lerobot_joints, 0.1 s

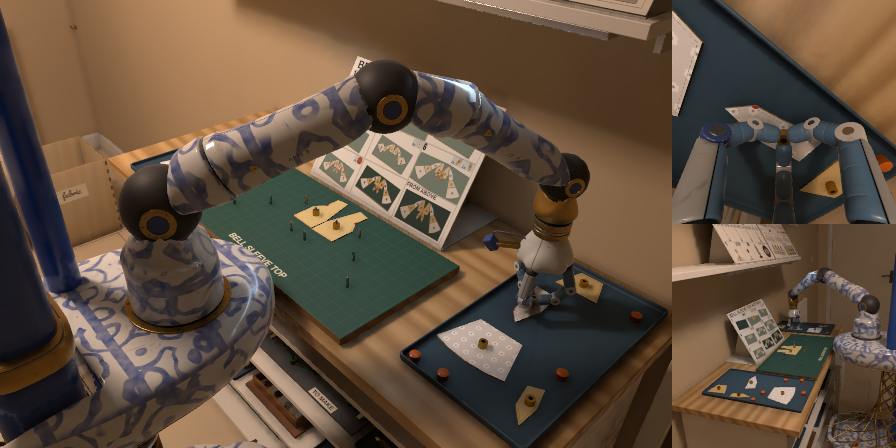R joints 32 60 1 64 -1 57 -37, 570 -315 8, 0 0 -100, 99 10 0, 10, tips 0 -13 132, 11 6 132, -11 6 132. Torso joints 508. Base. Camera -213 -680 693, 55 63 -55, 75 -66 0
{"j1.pos": 31.9, "j2.pos": 59.7, "j3.pos": 0.5, "j4.pos": 63.6, "j5.pos": -0.8, "j6.pos": 56.7, "j7.pos": -37.0, "grip.pos": 7, "thumb_x.pos": 0.0, "thumb_y.pos": -13.3, "thumb_z.pos": 131.9, "index_x.pos": 10.9, "index_y.pos": 6.1, "index_z.pos": 132.0, "middle_x.pos": -11.0, "middle_y.pos": 6.2, "middle_z.pos": 131.9, "t1.pos": 508.4, "forward.pos": 0.0, "left.pos": 0.0, "turn_left.pos": 0.0}

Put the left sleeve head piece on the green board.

{"j1.pos": 31.9, "j2.pos": 58.5, "j3.pos": 0.5, "j4.pos": 63.8, "j5.pos": -0.8, "j6.pos": 57.6, "j7.pos": -37.1, "grip.pos": 0, "thumb_x.pos": 0.0, "thumb_y.pos": -8.2, "thumb_z.pos": 128.9, "index_x.pos": 2.9, "index_y.pos": 1.7, "index_z.pos": 126.8, "middle_x.pos": -3.2, "middle_y.pos": 2.0, "middle_z.pos": 126.9, "t1.pos": 508.5, "forward.pos": 0.0, "left.pos": -0.1, "turn_left.pos": 0.0}
